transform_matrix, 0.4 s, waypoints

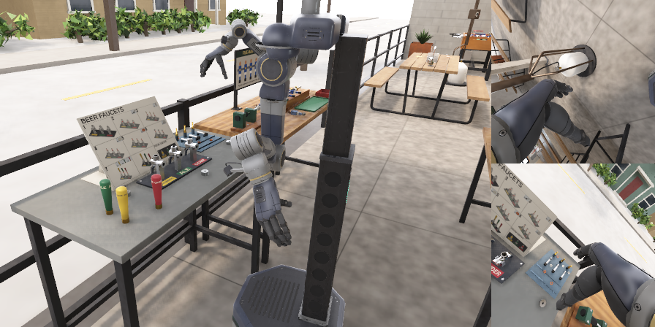R 494 -269 360, 0 0 -100, 100 0 0, 96, tips 15 -12 123, 21 106 124, 4 106 125, -13 107 122, -28 104 102. L -28 462 139, -59 -43 -69, 5 -87 49, 96, tips 15 12 123, 21 -106 124, 4 -106 125, -13 -107 122, -28 -104 102. Base. Camera -179 1263 682, 29 -86 -42, -95 -33 3
right matrix: -0.001 1.000 -0.003 0.494 1.000 0.001 0.003 -0.269 0.003 -0.003 -1.000 0.360; gripper: 0.096; thumb: 0.015 -0.012 0.123; index: 0.021 0.106 0.124; middle: 0.004 0.106 0.125; ring: -0.013 0.107 0.122; little: -0.028 0.104 0.102
left matrix: 0.810 0.049 -0.585 -0.028 -0.255 -0.868 -0.426 0.462 -0.529 0.494 -0.690 0.139; gripper: 0.096; thumb: 0.015 0.012 0.123; index: 0.021 -0.106 0.124; middle: 0.004 -0.106 0.125; ring: -0.013 -0.107 0.122; little: -0.028 -0.104 0.102
base: 0.000 0.000 0.000

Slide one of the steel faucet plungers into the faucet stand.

right matrix: 0.000 1.000 -0.002 0.495 1.000 0.000 0.003 -0.268 0.003 -0.002 -1.000 0.360
left matrix: 0.810 0.049 -0.585 -0.028 -0.255 -0.868 -0.426 0.463 -0.528 0.494 -0.690 0.138
base: 0.089 0.048 0.022
